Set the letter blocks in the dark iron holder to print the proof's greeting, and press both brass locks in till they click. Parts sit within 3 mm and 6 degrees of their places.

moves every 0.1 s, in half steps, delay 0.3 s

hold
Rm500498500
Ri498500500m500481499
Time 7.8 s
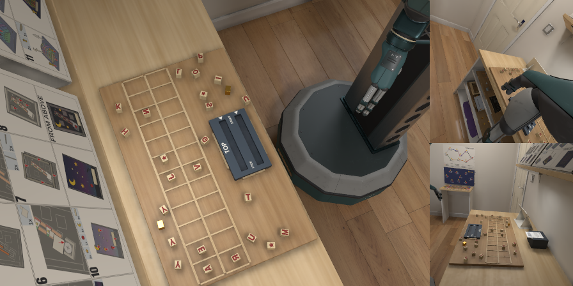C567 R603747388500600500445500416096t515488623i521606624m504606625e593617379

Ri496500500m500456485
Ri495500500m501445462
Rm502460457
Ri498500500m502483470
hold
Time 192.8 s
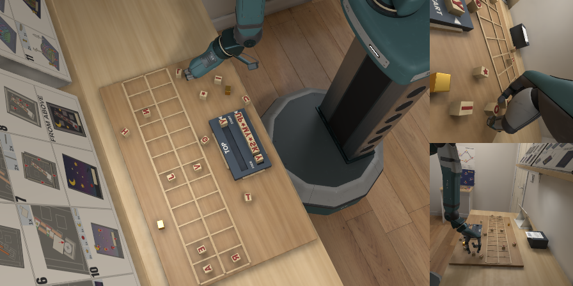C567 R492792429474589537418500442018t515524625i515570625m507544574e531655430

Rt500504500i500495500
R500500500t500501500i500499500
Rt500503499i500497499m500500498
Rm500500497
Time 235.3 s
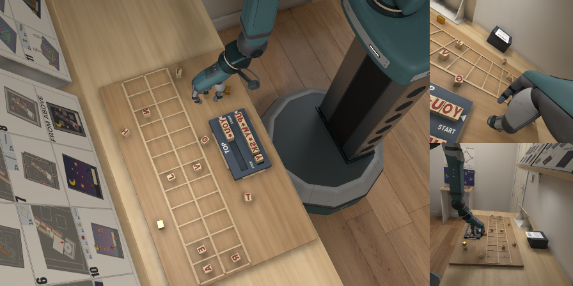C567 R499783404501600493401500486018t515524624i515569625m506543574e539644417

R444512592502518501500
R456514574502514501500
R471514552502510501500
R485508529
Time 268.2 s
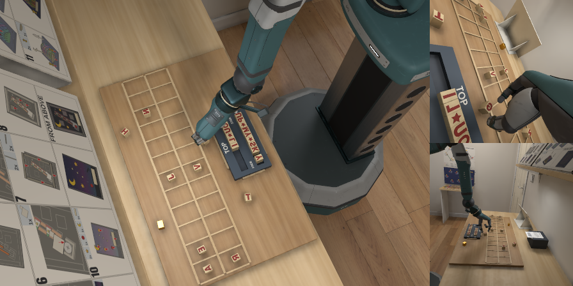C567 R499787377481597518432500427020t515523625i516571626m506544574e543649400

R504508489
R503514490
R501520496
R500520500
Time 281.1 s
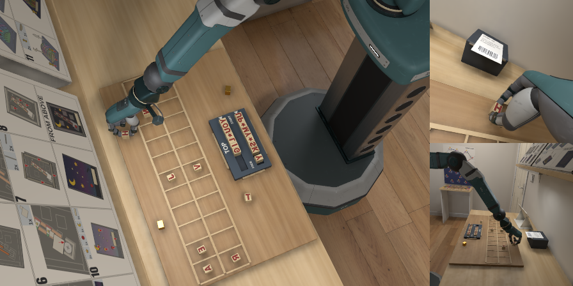C567 R443792380501598480400500497008t515531624i515562625m507544570e529677412

R504478501
R511458497497500501500
R538452491504492499500
R568460483507486498500
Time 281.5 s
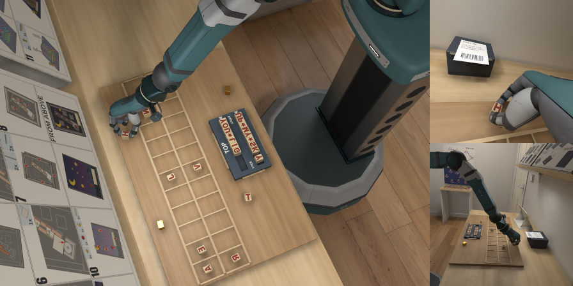C567 R443792380492592462402500519008t515531624i515562625m507544570e528676413

R589474477509484499500
R596486475509482499500
R601488473509482499500
R601486473507480498500
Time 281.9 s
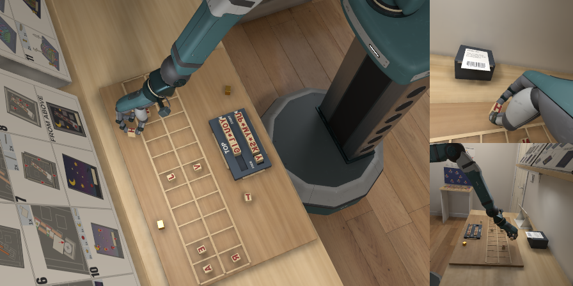C567 R451784378494593463401500516008t515531624i515562625m507544570e531664412

R601488473509480499500
R601492473509478499500t501503500
R601498471507478498500
R603504471506478500500
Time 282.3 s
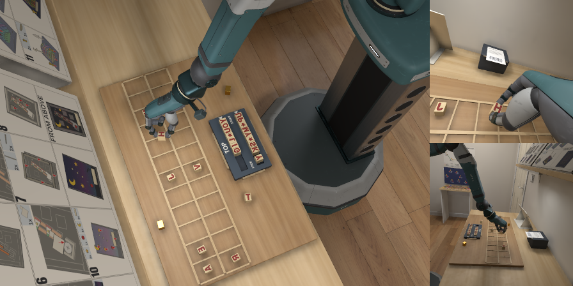C567 R472780374498595468400499502008t515531624i515562625m507544570e537653408

R601510471506476500500
R601514473506476500500
R599514472506474500500
R596512473506474500500
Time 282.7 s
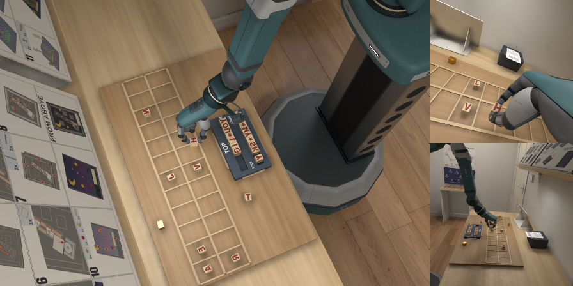C567 R494780369503596473401499487008t515531625i515562625m507544570e543646402

R578512478504480501500
R555514484504486501500
R530510490503492499500
hold
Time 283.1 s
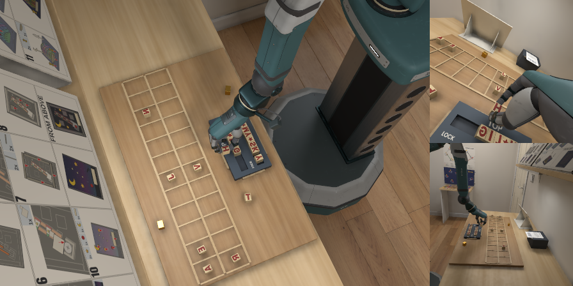C567 R515783364506598479405499469008t515531625i515562625m507544570e548645395

hold
R501500498
hold
hold
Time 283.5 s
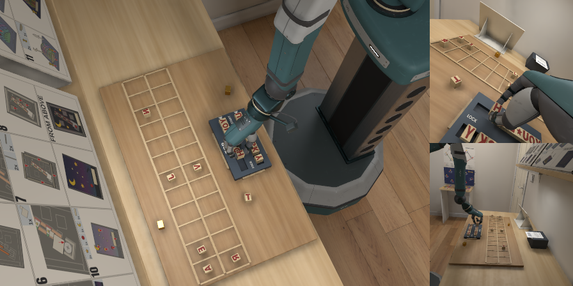C567 R522784362507598482407500462008t515531625i515562625m507544570e550646391

R500508500500498500500
R500516500502498501500
R500516500
R500512500
R500510500
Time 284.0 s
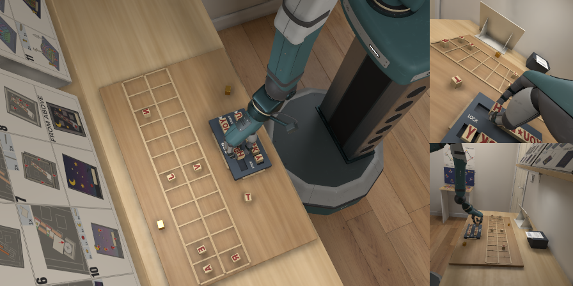C567 R522785362507598482408500462008t515531625i515562625m507544570e550647391

R502508501
R500508500
R500508500
R499508502
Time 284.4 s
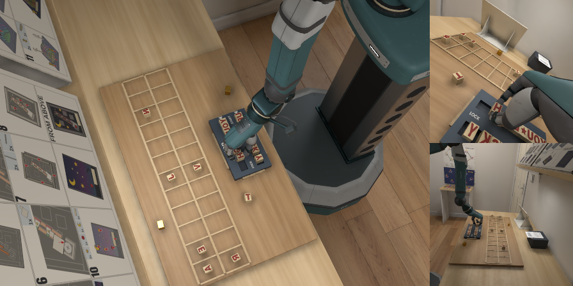C567 R522788362508598482408500461008t515531625i515562625m507544570e549649390

R499510502
R499508504
R498504508502500501500
R496502507
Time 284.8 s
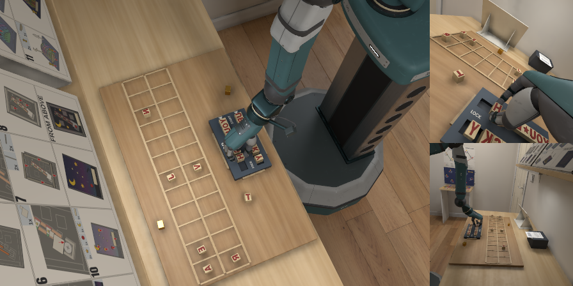C567 R523790362508598482408500461008t515531625i515562625m507544570e548651390

Ri500498500
R499502502t499501500i500499500
Rt499499500i500501500
Rt499496500i500503500
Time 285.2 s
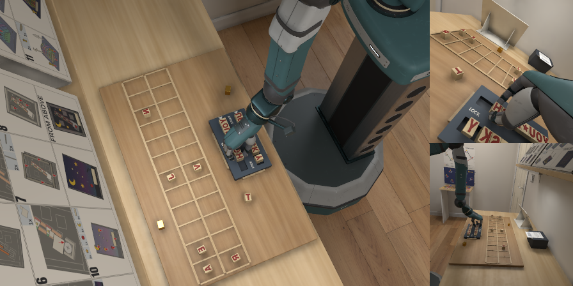C567 R522791363507598483408500461008t517531625i515562625m507544570e548652390

Rt500494500i500505500
Rt499493500i500506500m500500502
Rt499494500i500506500
Rt498495500i499505500m500500502
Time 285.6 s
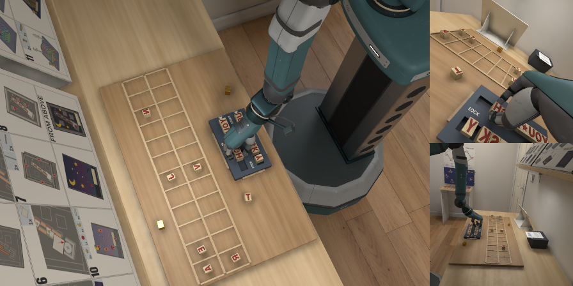C567 R522791363507598483408500461009t516530625i515564625m507544570e547652390

Rm500500502
hold
Rt499499500i500502500
Rt500503500i501498500
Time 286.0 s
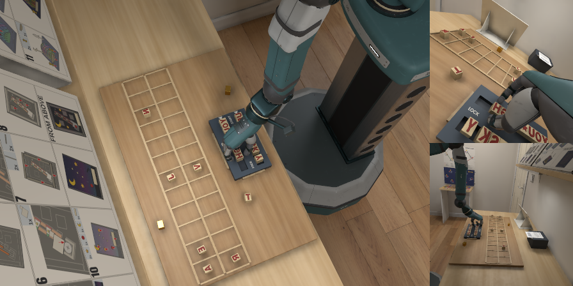C567 R522791364507598483408500461018t516524624i515570625m507544572e547652390

Rm500500498
R501498498i500497500
R502482494496504499500m500500497
R505466483490508497500
R514468456481512494500m499500500
R522484427471516491500t500499500m500500502
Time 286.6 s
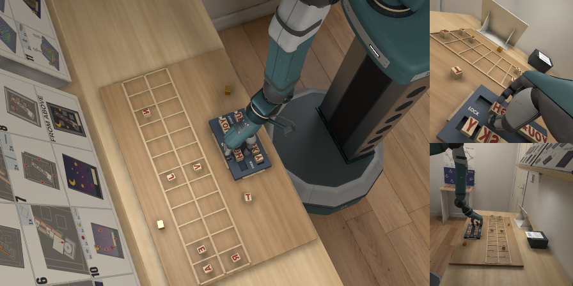C567 R522791363507598483408500461016t515525624i516569625m507544572e548652390

R527498412466518489500t500498500i500501500m500500502
R527506414464518489500m500500502
R521512431469514492500m500500502
R516516455476510495500
